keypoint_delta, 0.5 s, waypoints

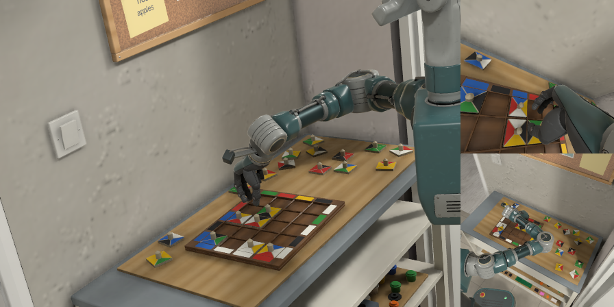R -75 788 1649, 0 100 0, -51 1 86, 27, tips 15 26 124, 24 67 125, 6 67 125, -10 42 61, -22 41 55. Base. Camera 1691, -6 37 93, 99 16 0

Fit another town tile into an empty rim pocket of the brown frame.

R466509696478500489517500511t500500500i500501500m501501500r500498505l501498504 B500500500
